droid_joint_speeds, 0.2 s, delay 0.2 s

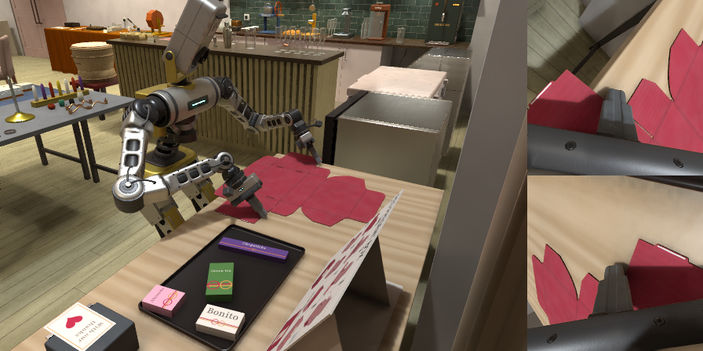R joints 44 50 -61 124 28 -75 130, 472 -164 797, 64 11 -76, -66 -42 -62, 0. L joints 6 45 -5 120 39 -73 59, 476 303 799, 64 -11 -76, 39 -81 45, 0. Torso joints 314. Base. Camera 969 -1066 1445, -43 78 -45, 88 48 0

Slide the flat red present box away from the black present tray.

[0.00, -0.01, 0.00, -0.04, 0.01, 0.02, -0.02, 1.00, 0.03, -0.01, -0.03, -0.03, 0.00, 0.00, -0.01, 1.00, 0.000, -0.190, 0.000, 0.00]
